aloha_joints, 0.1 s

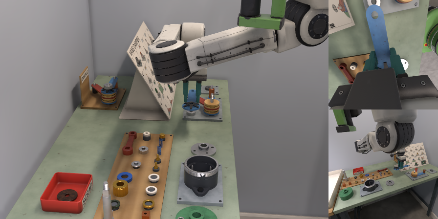R joints -40 78 99 116 -75 -88 -3, 675 -121 985, 0 0 -100, -96 -28 0, 31. Torso joints 514. Base. Camera 261 1188 1603, 33 -84 -44, -93 -37 0
[-0.703, 1.359, 1.721, 2.030, -1.312, -1.534, -0.058, 0.33, 0.514, 0.000, 0.000, 0.000]

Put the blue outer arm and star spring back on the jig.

[-0.563, 1.352, 1.684, 1.996, -1.324, -1.562, -0.157, 0.00, 0.514, 0.000, 0.000, 0.000]
